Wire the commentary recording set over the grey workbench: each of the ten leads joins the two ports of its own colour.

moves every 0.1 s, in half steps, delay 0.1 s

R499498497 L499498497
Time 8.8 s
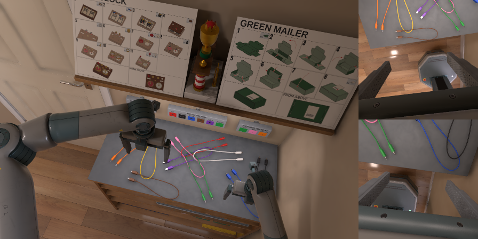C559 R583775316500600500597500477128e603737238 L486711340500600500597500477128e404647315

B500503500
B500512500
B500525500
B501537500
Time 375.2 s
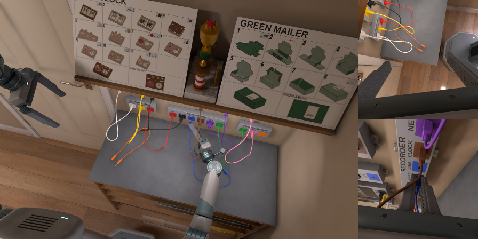C559 R532790419458500591500600500012e535794276 L401702380543590503507500400128e304670338

hold
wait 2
R500498500500504500500
R501498503500508500500
R500498507
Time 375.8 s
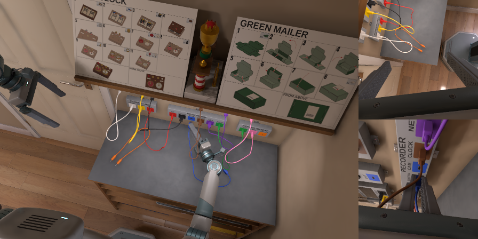C559 R532790420460500592500600500012e535794276 L401702380543590503507500400128e304670338

R502498511
R506498513
R506498516
R506498516498500499500
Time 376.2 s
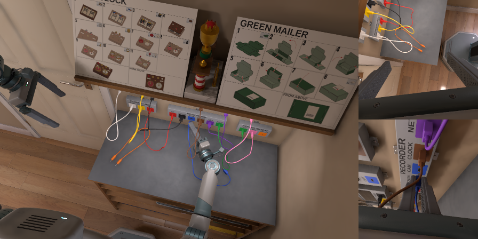C559 R533790422461500592500600500012e534794278 L401702380543590503507500400128e304670338

R505498518
R505498518
R505498518500502500500
R505498518500504500500
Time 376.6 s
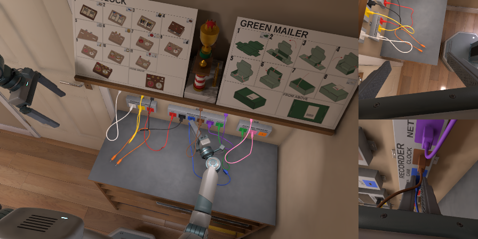C559 R533790425461501592500600500012e535792282 L401702380543590503507500400128e304670338

R508498520
R509498523500504500500
R509498526
hold
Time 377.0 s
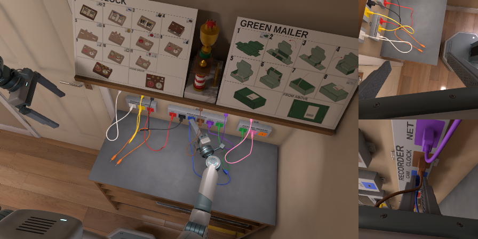C559 R534790427461500592500600500012e534792284 L401702380543590504507500400128e304670338

R507498519500506500500
hold
hold
hold
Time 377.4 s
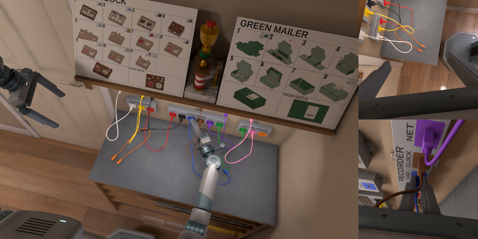C559 R534790427461501592501600500012e535791284 L401701380543590504507500400128e304670338

R505498511500504500500
R505498503
R501498498500502500500
R502498494
hold
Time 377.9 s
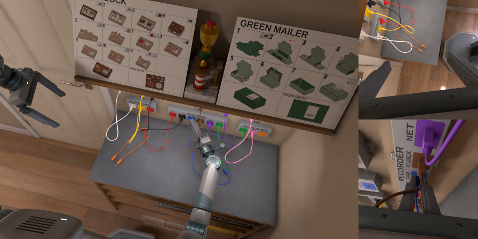C559 R534790427461501592501600500012e535792283 L401702381543590503507500400128e304670338

hold
R501498496
hold
hold
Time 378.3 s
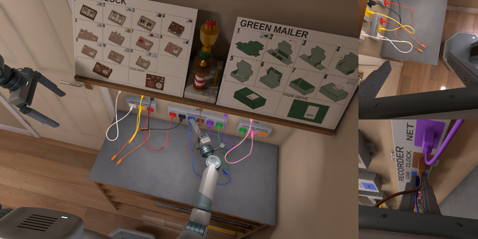C559 R534790427462501592501600500012e534792283 L401702380543590503507500400128e304670338

R502498494500500500518
hold
R502498494
hold
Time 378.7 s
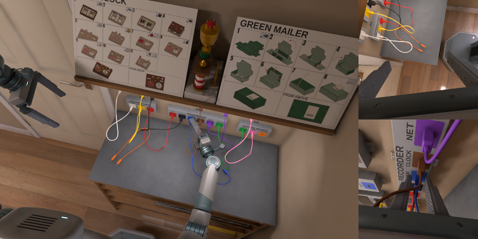C559 R534790426462501592501600500030e535792282 L401702380543590503507500400128e304670338

R502498494
R508498474
R517498446
R520498420
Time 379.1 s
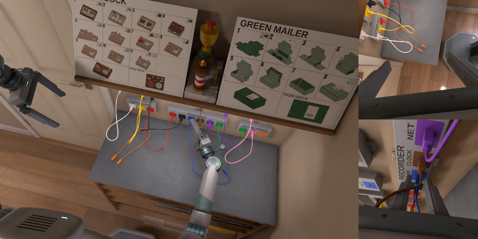C559 R535790423462501592501600499030e535793279 L401702381543590503507500400128e304670338

R518498401501498498500
R509498390501496491500
R503500384499496483500
R496500387500494471500
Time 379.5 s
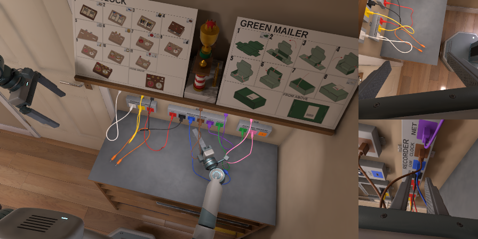C559 R537790405461503592506600499030e539796261 L401702380543590503507500400128e304670338

R496502394498492463500
R501502402497490457500
R506504405497490455500
R512504407498490453500
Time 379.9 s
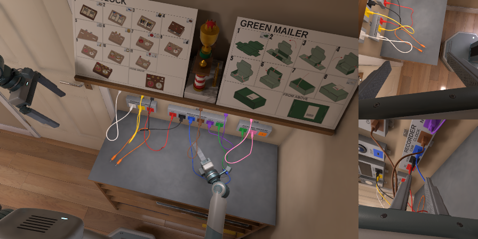C559 R537791387459515590530596498030e547794244 L402702380543590503507500400128e304670338

R515502406498490453500
R519502407498490453500
R522502409497490455500
R529504411497490455500e544458424
